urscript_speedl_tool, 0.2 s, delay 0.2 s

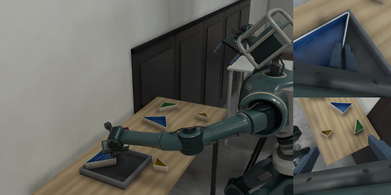R 417 520 1789, -68 67 -30, -65 -36 67, 110. L -170 794 1254, -17 76 62, 97 0 26, 7. Base. Camera 841, -1 39 92, 100 3 0

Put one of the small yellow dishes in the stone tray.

speedl(in_tool([0.000, 0.000, 0.000, 0.00, 0.00, 0.00]), a=5) # right
rq_move(0) # right
speedl(in_tool([0.021, 0.000, -0.025, 0.00, 0.00, 0.00]), a=5) # left
rq_move(213) # left
set_base([0.000, 0.000, 0.00])
